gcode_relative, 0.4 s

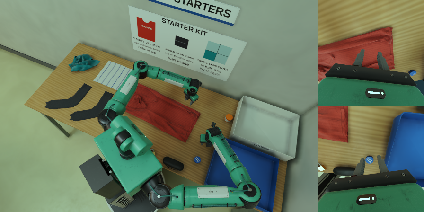R 531 -164 983, 1 1 -100, 70 -71 0, 38. L 662 157 981, -1 0 -100, -2 -100 0, 40. Base. Camera -12 -297 2303, 31 37 -88, 80 -60 3

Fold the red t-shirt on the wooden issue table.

T1 G91 G1 X0.0 Y0.2 Z-37.9
T2 G91 G1 X0.1 Y0.3 Z-38.1
